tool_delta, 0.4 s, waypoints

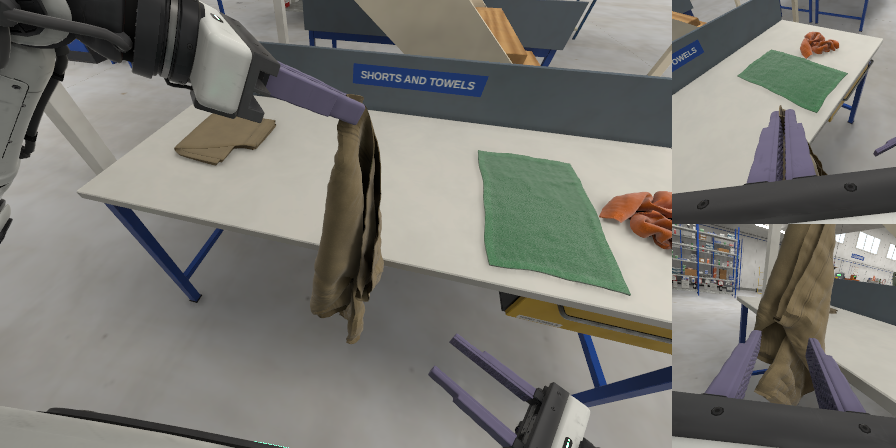R 176 456 122, -72 0 70, 70 0 72, 54. L 14 151 311, 78 50 38, 44 0 -90, 4. Base. Head 9 49. Camera 1366, 0 75 66, 100 0 0

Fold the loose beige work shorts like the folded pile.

R500500500 L500500499500500500496 B500500500
